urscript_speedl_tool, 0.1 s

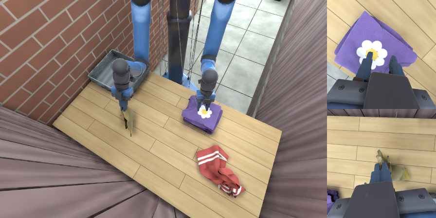R -230 719 335, -12 87 -48, -97 1 26, 4. L 206 825 378, 0 95 -31, -100 0 1, 40. Base. Camera 977, -3 91 41, 100 3 0

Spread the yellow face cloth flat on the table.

speedl(in_tool([0.006, -0.178, -0.027, 0.11, 0.15, -0.26]), a=5) # right
rq_move(255) # right
speedl(in_tool([0.000, 0.000, 0.000, 0.00, 0.00, 0.00]), a=5) # left
rq_move(146) # left
set_base([0.000, 0.000, 0.00])
